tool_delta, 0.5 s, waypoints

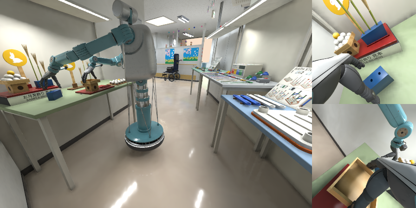R -649 187 1121, 1 100 -2, -35 -1 -94, 96, tips 16 -21 119, 21 113 120, 4 111 123. L -851 197 910, 0 100 1, 99 0 14, 95, tips 15 9 124, 21 -99 126, 4 -103 126. Base. Camera 1036, -1 37 93, 100 1 0

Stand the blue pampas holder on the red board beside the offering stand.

R500500507t499517505i499483505m500489502 L500500500500500500501t500499501i500496498m500500500 B500500500
